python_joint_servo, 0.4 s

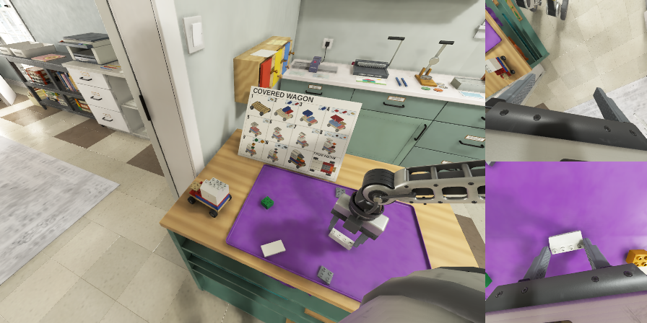R joints 72 95 -115 121 -114 53 102, 239 -409 40, 0 0 -100, -93 -37 0, 62. L joints 132 63 -102 109 -63 108 -132, 359 291 422, 0 0 -100, 0 100 0, 110. Torso joints 460. Base. Head -24 42. Camera 117 -34 560, 68 -30 -67, -41 -91 0
right.servo_j([1.264, 1.652, -2.013, 2.110, -1.989, 0.932, 1.781])
right.gripper.move(0.062)
left.servo_j([2.307, 1.107, -1.779, 1.901, -1.106, 1.890, -2.305])
left.gripper.move(0.110)
torso.move(0.460)
base.move(0.000, 0.000, 0.000)
head.move(-0.417, 0.735)

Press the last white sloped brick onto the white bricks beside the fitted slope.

right.servo_j([1.254, 1.637, -2.022, 2.098, -1.999, 0.915, 1.794])
